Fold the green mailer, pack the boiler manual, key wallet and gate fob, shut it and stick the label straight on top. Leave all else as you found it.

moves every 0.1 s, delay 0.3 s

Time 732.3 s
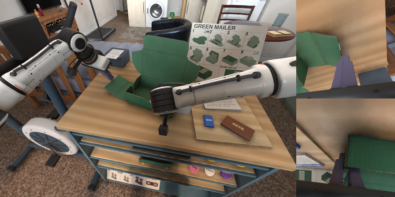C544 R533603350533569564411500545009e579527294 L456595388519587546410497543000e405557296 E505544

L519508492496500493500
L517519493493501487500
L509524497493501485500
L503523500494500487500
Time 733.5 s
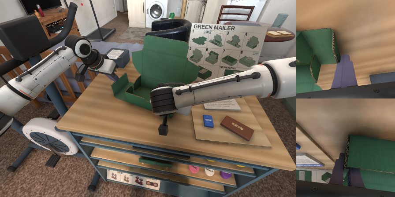C543 R532603351532569564411500545009e579528294 L466600385526585545410504544000e406562296 E505544

L501508498496501495500
L503500496495500492500
L507493495494500490500
L512487494494501488500
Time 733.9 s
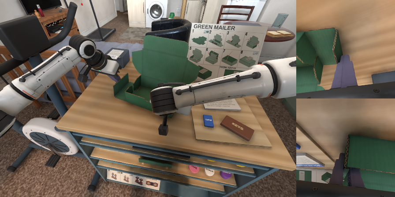C543 R532603350532569564411500545009e579528294 L467600384527586544410505544000e407562296 E505544

L518486492495502488500
L517488492496501491500
L518490492496500493500
L519492492497500495500
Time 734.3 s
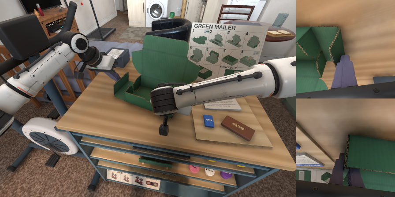C544 R532602350532569564411500545009e579527294 L470596381540584536412524542000e407562295 E505544

L519495492498501496500
L517499492499501497500e501500501
L510500495
L505502498
